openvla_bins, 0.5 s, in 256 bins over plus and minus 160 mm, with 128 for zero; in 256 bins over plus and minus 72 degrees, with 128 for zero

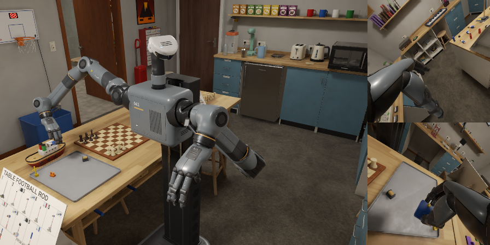R -719 101 1572, -2 91 42, 64 34 -69, 33, tips 16 21 124, 26 70 124, 6 70 124, -13 42 57. L 7 192 807, 0 91 42, 62 -33 72, 96, tips 17 13 122, 29 -106 123, 6 -107 125, -18 -107 121. Base. Camera 914, 0 -91 -42

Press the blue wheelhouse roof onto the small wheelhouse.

133 113 154 129 78 105 47 128 128 128 128 128 128 128 128 128 128 128 128 128 128 128 128 128 128 255 128 128 128 128 128 128 128 128 128 128 128 128 128 128 128
